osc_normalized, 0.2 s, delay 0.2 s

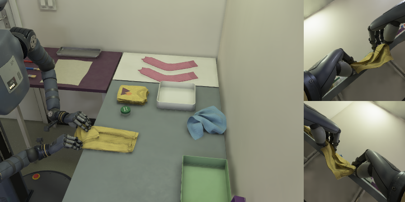R 352 1 12, 85 26 -46, 40 25 88, 0, tips 15 38 125, 21 52 126, 4 53 126, -13 47 122, -28 49 109. L 355 110 11, 85 -26 -46, -40 25 -88, 1, tips 16 -37 126, 23 -52 126, 4 -53 127, -12 -47 122, -27 -49 110. Base. Camera 804 -962 1042, -8 79 -60, 99 11 1

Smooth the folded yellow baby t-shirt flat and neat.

[0.010, -0.001, 0.055, -0.008, 0.058, 0.000, 1.00, 0.000, 0.000, 0.000, 0.000, 0.000, 0.000, 0.000, 0.000, 0.000, 0.000, 0.000, 0.000, 0.000, 0.000, 0.000, 0.011, -0.003, 0.051, 0.007, 0.058, 0.009, 1.00, 0.000, 0.000, 0.000, 0.000, 0.000, 0.000, 0.000, 0.000, 0.000, 0.000, 0.000, 0.000, 0.000, 0.000, 0.000, 0.000, 0.000, 0.000]
